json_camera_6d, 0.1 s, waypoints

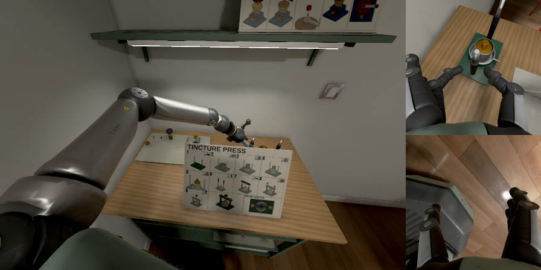R 334 978 586, 15 72 68, 69 41 -59, 126, tips 0 -75 145, 23 74 147, 0 74 147, -23 74 147. L 252 39 753, 72 40 57, 22 65 -73, 40, tips 0 29 145, 23 -98 133, 0 -28 146, -23 -97 134. Base. Head 20 41. Camera 1499, 0 -76 -65
{"right": {"position": [0.334, 0.978, 0.586], "rotation": [0.704, -0.557, 0.441, 0.695, 0.410, -0.591], "gripper": 0.126, "thumb": [0.000, -0.075, 0.145], "index": [0.023, 0.074, 0.147], "middle": [0.000, 0.074, 0.147], "ring": [-0.023, 0.074, 0.147]}, "left": {"position": [0.252, 0.039, 0.753], "rotation": [0.659, -0.648, -0.381, 0.217, 0.649, -0.729], "gripper": 0.040, "thumb": [0.000, 0.029, 0.145], "index": [0.023, -0.098, 0.133], "middle": [0.000, -0.028, 0.146], "ring": [-0.023, -0.097, 0.134]}, "base": [0.000, 0.000, 0.000], "head": [0.356, 0.709]}

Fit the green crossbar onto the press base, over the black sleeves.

{"right": {"position": [0.334, 0.977, 0.585], "rotation": [0.704, -0.557, 0.441, 0.695, 0.409, -0.591], "gripper": 0.126, "thumb": [0.000, -0.075, 0.145], "index": [0.023, 0.074, 0.147], "middle": [0.000, 0.074, 0.147], "ring": [-0.023, 0.074, 0.147]}, "left": {"position": [0.192, 0.033, 0.761], "rotation": [0.748, -0.653, -0.120, 0.413, 0.599, -0.686], "gripper": 0.042, "thumb": [0.000, 0.030, 0.145], "index": [0.023, -0.102, 0.130], "middle": [0.000, -0.028, 0.147], "ring": [-0.023, -0.102, 0.129]}, "base": [0.000, 0.000, 0.001], "head": [0.356, 0.709]}
